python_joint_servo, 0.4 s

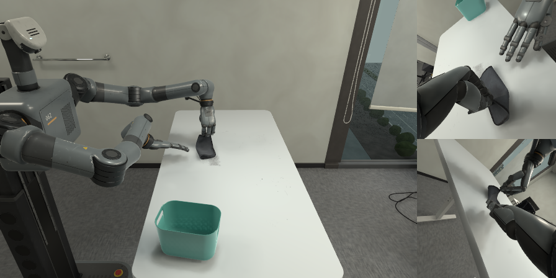R joints 70 21 -76 100 -152 70 -120, 454 172 13, 21 -3 -98, 79 60 14, 27, tips 58 103 74, 33 140 100, 6 153 102, -22 144 97. L joints 46 51 -26 78 79 -92 -52, 623 317 77, -8 26 -96, -24 93 27, 0, tips 15 -38 123, 23 -44 123, 6 -48 125, -13 -48 121. Torso joints 716. Camera 658 -917 711, -1 88 -47, 100 1 -1
right.servo_j([1.228, 0.364, -1.328, 1.739, -2.646, 1.216, -2.087])
right.gripper.move(0.027)
right.move_thumb(0.058, 0.103, 0.074)
right.move_index(0.033, 0.140, 0.100)
right.move_middle(0.006, 0.153, 0.102)
right.move_ring(-0.022, 0.144, 0.097)
left.servo_j([0.804, 0.883, -0.461, 1.368, 1.383, -1.613, -0.901])
left.gripper.move(0.000)
left.move_thumb(0.015, -0.038, 0.123)
left.move_index(0.023, -0.044, 0.123)
left.move_middle(0.006, -0.048, 0.125)
left.move_ring(-0.013, -0.048, 0.121)
torso.move(0.716)

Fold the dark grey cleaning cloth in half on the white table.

right.servo_j([1.228, 0.367, -1.328, 1.741, -2.646, 1.215, -2.087])
right.gripper.move(0.028)
right.move_index(0.033, 0.143, 0.096)
left.servo_j([0.637, 0.901, -0.256, 1.223, 1.604, -1.528, -1.183])
left.move_thumb(0.021, -0.070, 0.107)
left.move_index(0.022, -0.029, 0.115)
left.move_middle(0.006, -0.037, 0.119)
